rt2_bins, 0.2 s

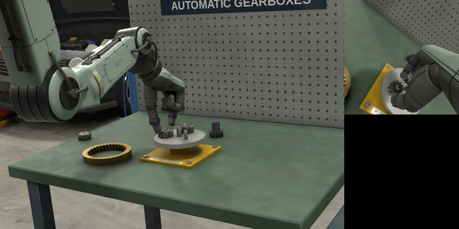R 612 102 94, 0 0 -100, 100 1 0, 28, tips 19 24 148, 19 89 150, 8 53 78, -13 51 70. Base. Camera -439 -682 456, 79 57 -25, 56 -82 -8

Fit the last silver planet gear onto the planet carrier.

0 131 158 135 128 128 141 186 128 128 128 128 128 128 128 128 132 128 128 131 128 128 128
